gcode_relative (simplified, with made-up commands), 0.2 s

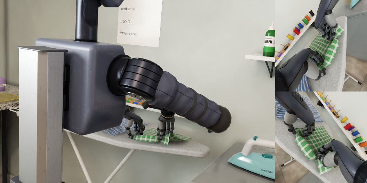R 547 30 911, 0 0 -100, 77 63 0, 0, tips 16 48 121, 24 57 126, 3 57 125, -12 52 121, -27 53 109. L 504 157 893, 7 -2 -100, -94 34 -7, 28, tips 16 -31 122, 21 -72 125, 4 -75 125, -13 -74 122, -28 -76 109. Base. Camera -639 -814 1403, 75 64 -19, 66 -75 7

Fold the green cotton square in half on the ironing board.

T2 G91 G1 X-0.4 Y-0.6 Z-0.2 A-0.1 B-0.2 C0.0 S39.8
T2 M100 (thumb) -0.3 1.4 -0.2
T2 M100 (index) 0.0 1.0 -0.6
T2 M100 (middle) 0.0 1.5 -0.1
T2 M100 (ring) 0.0 2.9 0.0
T2 M100 (little) 0.0 2.7 0.0
